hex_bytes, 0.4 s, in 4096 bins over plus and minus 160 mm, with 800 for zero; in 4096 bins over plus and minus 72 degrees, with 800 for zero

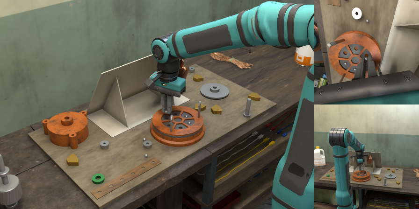R 35 752 1143, 0 100 0, -88 -1 48, 8. Camera 841, 0 54 84, 100 0 0

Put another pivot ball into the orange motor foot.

7EB8008C0800800800FF6
